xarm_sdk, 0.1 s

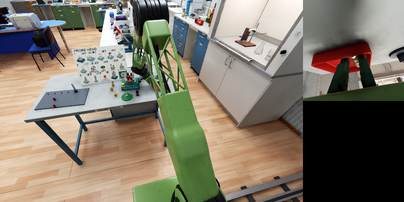R 892 -61 10, 2 -57 -82, 100 4 0, 21. Base. Camera 20 176 679, 71 -16 -69, -22 -97 0
arm.set_servo_cartesian([891.6, -61.5, 9.8, -179.8, 35.1, 92.7])
arm.set_gripper_position(171)
base.move(0.0, 0.0, 0.0)

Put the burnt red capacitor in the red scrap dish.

arm.set_servo_cartesian([891.8, -60.7, 18.9, -180.1, 34.1, 92.5])
base.move(0.0, 0.1, 0.0)
